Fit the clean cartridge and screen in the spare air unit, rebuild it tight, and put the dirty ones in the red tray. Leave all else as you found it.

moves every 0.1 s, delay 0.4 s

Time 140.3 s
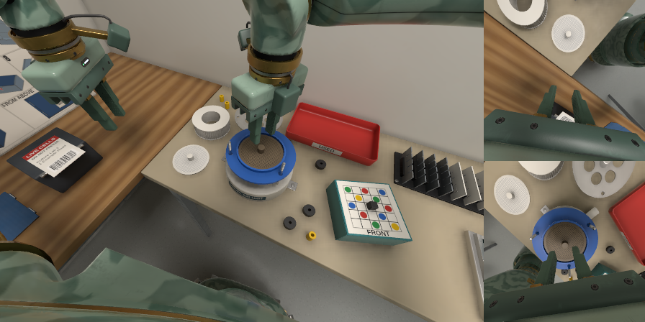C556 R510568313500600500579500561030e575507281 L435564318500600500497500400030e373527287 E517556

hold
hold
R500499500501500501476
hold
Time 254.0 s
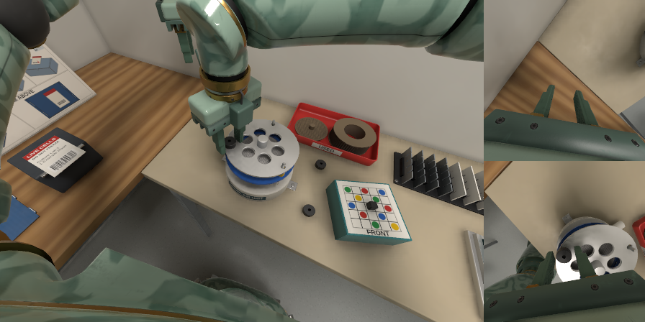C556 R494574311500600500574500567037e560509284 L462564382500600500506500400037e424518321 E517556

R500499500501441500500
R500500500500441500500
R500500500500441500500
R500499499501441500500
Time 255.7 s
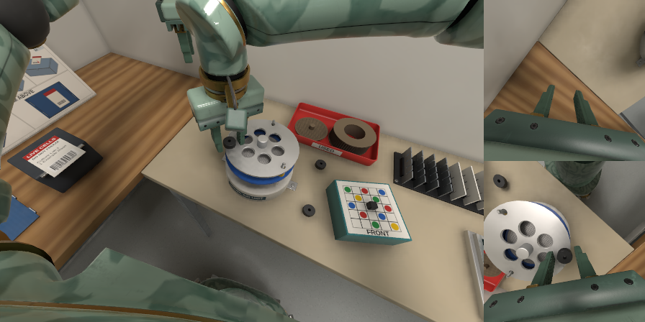C556 R494574311500600500409500459037e559506283 L462564382500600500506500400037e424518321 E517556

hold
R500499500500524500472
R500499500500548500500
R500499499500559500500
R500500499500559500500
R500500499499559500500
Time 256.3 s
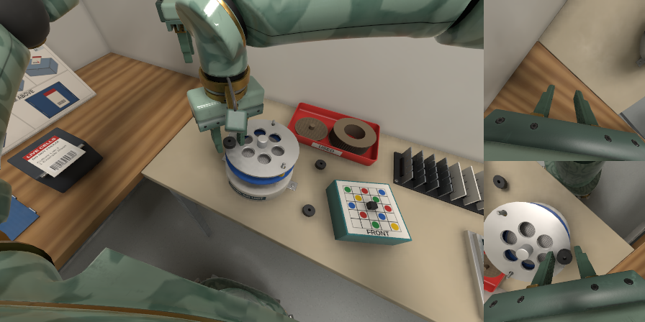C556 R494574311500600500409500459037e559506283 L462564382500600500506500400037e424518321 E517556

R501500500499559500500
R502500499499560499500e502504501
R502500499499560499500
R502500499499560499500
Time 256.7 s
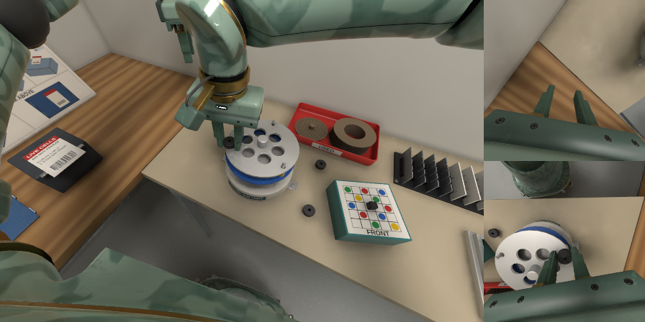C556 R493574311500600500406500535024e559506283 L462564382500600500506500400037e424518321 E517556

R502500498499560499500 L501499499
R502500498499560499500
R502500498498560500500
R502500497498559500500
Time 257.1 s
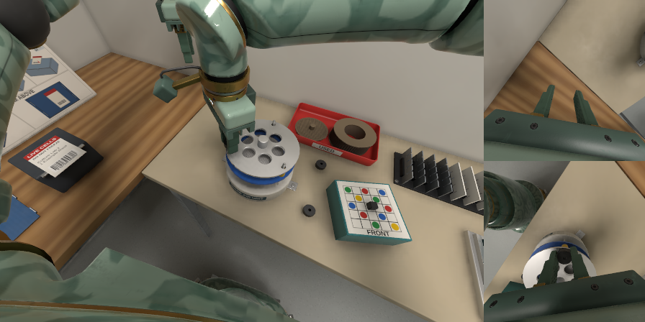C556 R493574311499600500466500594023e560508284 L462565382500600500506500400037e424518321 E517556

R502500497498559499500
R502500497498559500500e502506502
R502500496498559500500
R502500496498559500500
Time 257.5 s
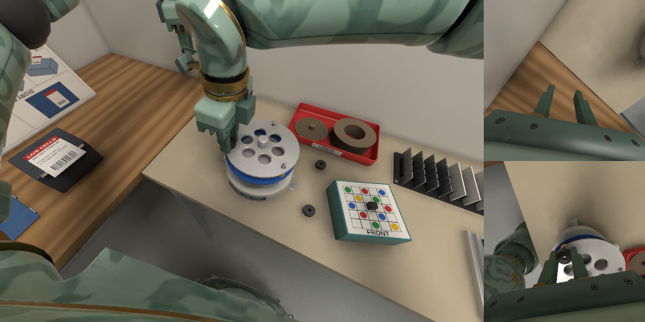C556 R493574312500600501542499591023e560509284 L462565382500600500506500400037e424518321 E517556

R501500496498560500500
R501500496498559501500
R501500496498560501500
R501500496498559501500
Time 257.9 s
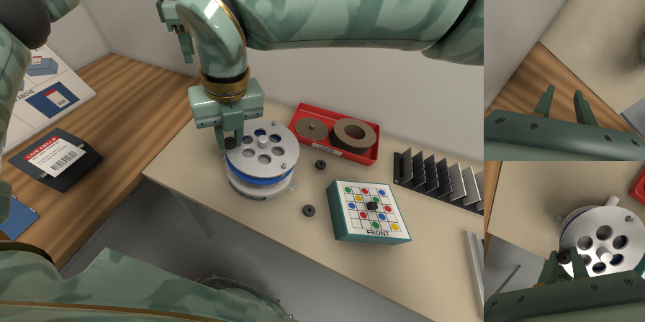C556 R493574312500600502599500516023e561510285 L462565382500600500506500400037e424518321 E517556

R500500497498560501500e503511503
R500500497498560501500
R500500497499559501500
R500500497499559500500
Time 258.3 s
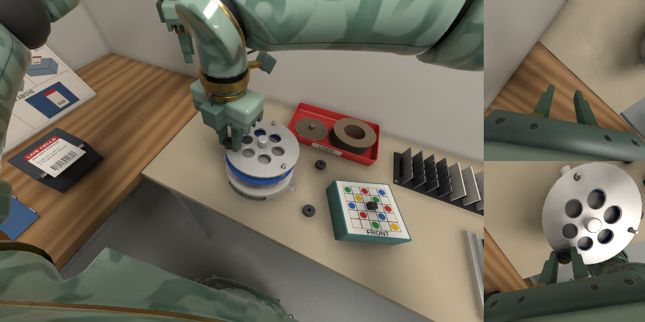C556 R494574312500600501582500443023e561512285 L462565382500600500506500400037e424518321 E517556

R500500498499555500500
R500500498499535500500
R500500498499514500500
hold
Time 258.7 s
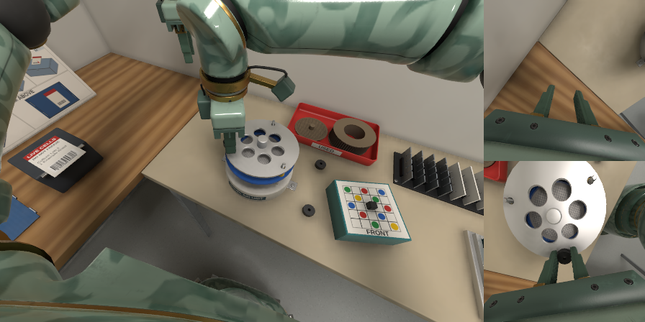C556 R494574312500600501508501400023e561516286 L462565382500600500506500400037e424518321 E517556

hold
R500500498499500501514
hold
hold
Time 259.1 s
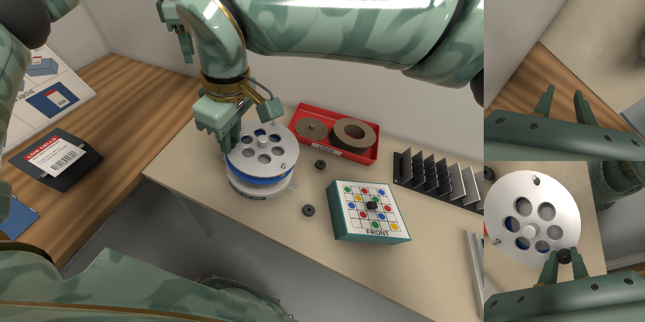C556 R494574311500600501448501415023e562517287 L462565382500600500506500400037e424518322 E517556

R500499500
R500497500500499500500
R502486498500494500500
R505476496500487500500
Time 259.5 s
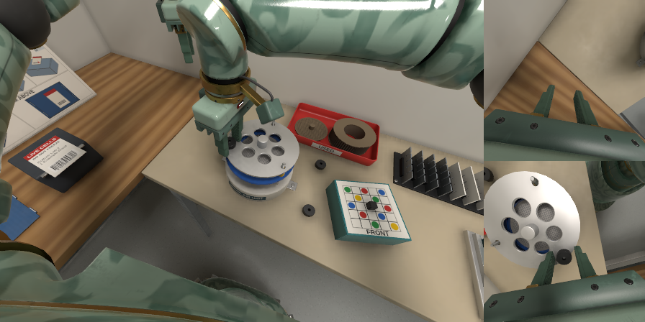C556 R494575311500600501447500415037e562518287 L462565382500600500506500400037e424518322 E517556

R511476493500474500500
R516484490500461500500
R519493488500452500500
R520499487501449500500
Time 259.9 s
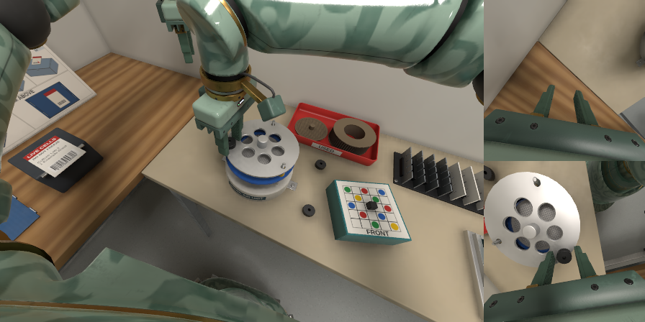C556 R494574311500600500448500414037e562516286 L462565382500600500506500400037e424518321 E517556

R520502486501447500500
R520503487501447500500
R520504487500447500500
R521504487500448499500
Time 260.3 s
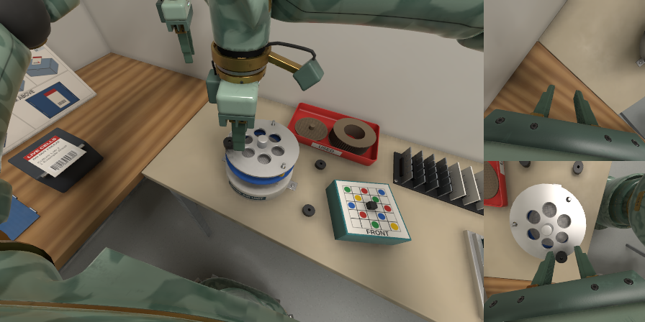C556 R499565308500600500490500400037e568510284 L462565382500600500506500400037e424518322 E517556

R520503487501448499500
R520503486500447500500
R520504487500447500500
R521504487500448500500
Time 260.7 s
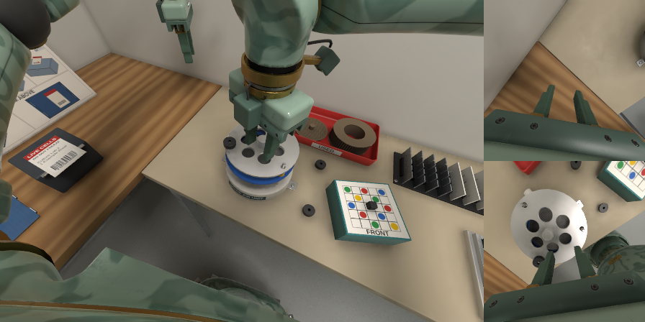C556 R509567302499600500570501429037e578508281 L462565382500600500506500400037e424518322 E517556

R521504487500448500500
R521505487501447500500
R520507487501447500500
R520510487500448500500
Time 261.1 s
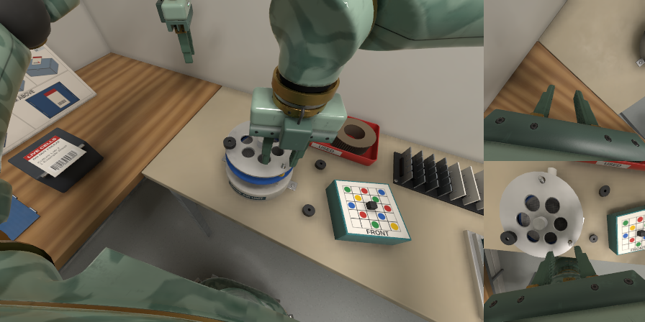C556 R517568297500600500600500498037e587507277 L462565382500600500506500400037e424518322 E517556

R520515487500447499500
R520521487500448499500
R518531489500454500500
R515540491500462500500
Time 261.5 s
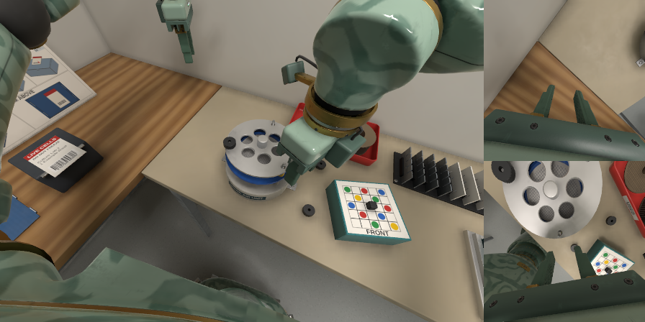C556 R525570292499600500579500561037e595506271 L462565382500600500506500400037e424518322 E517556

R509538494500477500500
R503530497500490500500
R500516499
hold
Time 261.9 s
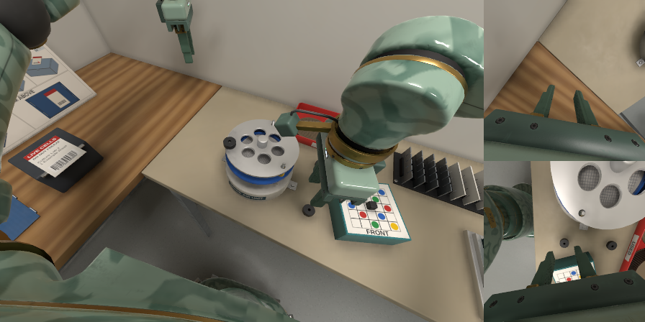C556 R535581286500600500507500600037e603510268 L462565382500600500506500400037e424518322 E517556

hold
hold
R500509501
R500519501501500499500
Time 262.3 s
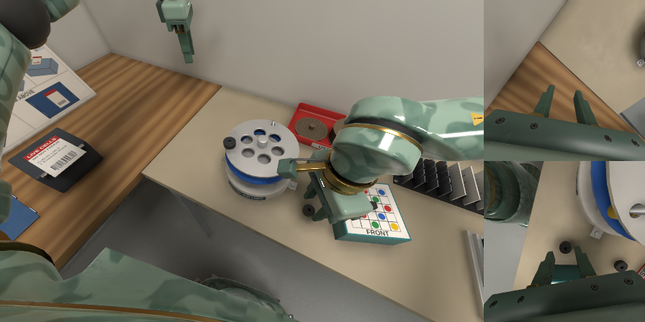C556 R537593284500600500485500599037e604517269 L462565382500600500506500400037e424518321 E517556

R500520500
R500515500
R500508500
hold
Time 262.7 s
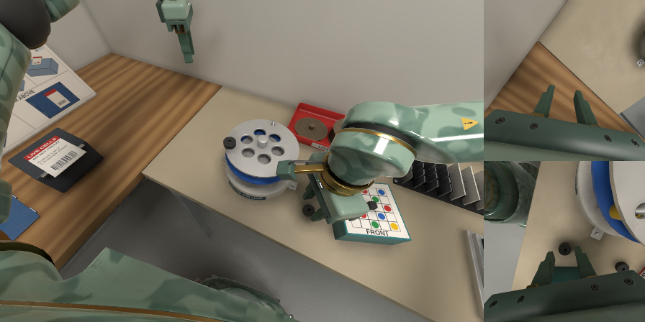C556 R537596285500600500485500599037e604518269 L462565382500600500506500400037e424518322 E517556

hold
R500500499500500500472
hold
hold
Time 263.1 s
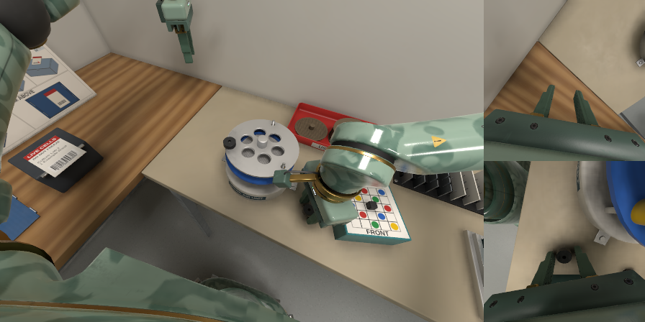C556 R537602285501600500485500599037e603521271 L462565382500600500506500400037e424518322 E517556

hold
hold
hold
R499483500
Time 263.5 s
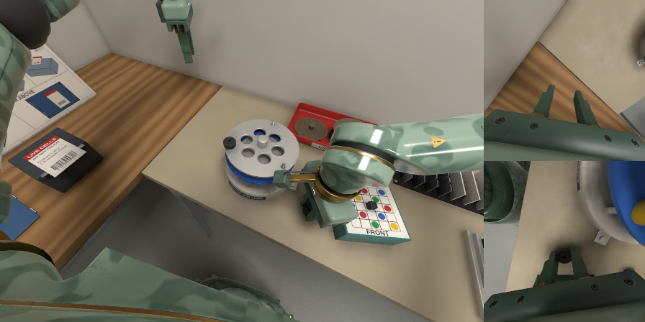C556 R537602285501600500485500599024e603522271 L462565382500600500506500400037e424518322 E517556

R499466501500498500500
R497453506500493500500
R494449512500487500500
R489451521500478500500
R486457529500470500500
R483464537500462500500
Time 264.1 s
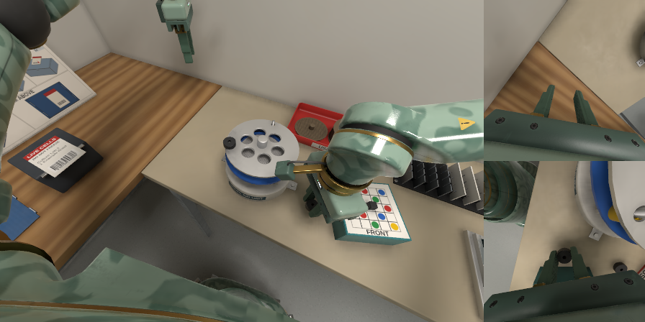C556 R537593285500600501483499599024e603517270 L462565382500600500506500400037e424518322 E517556

R481471543500456500500
R479477546500453500500
R478481547501451501500
R479484546501452501500
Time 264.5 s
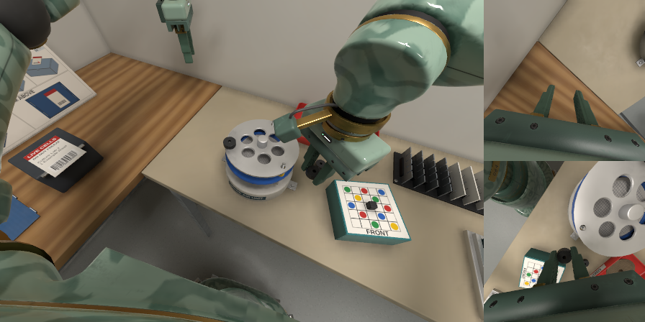C556 R532573296500600500449500586024e599505268 L462565382500600500506500400037e424518322 E517556

R482487543502456500500
R487497531502468500500
R492506519501481500500
R497507509501491500500
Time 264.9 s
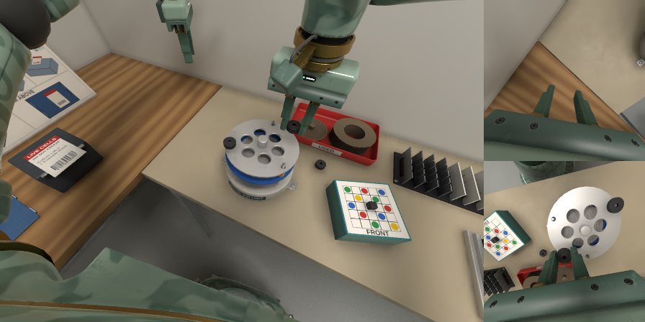C556 R523563316500600499406500534024e585501274 L462565382500600500506500400037e424518322 E517556

hold
hold
hold
R500510499500497500500
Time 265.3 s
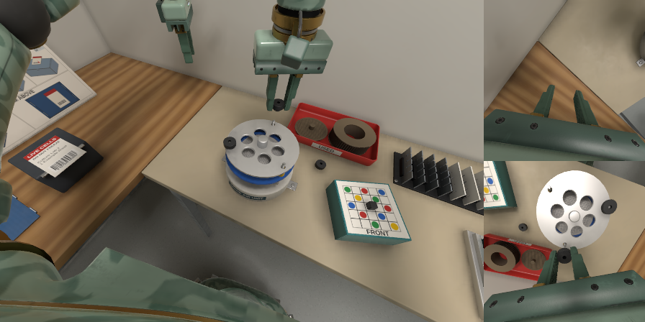C556 R518562327500600499400500495024e573502279 L462565382500600500506500400037e424518322 E517556

R500520498500494500500
R500520498
R500513499
R500510499
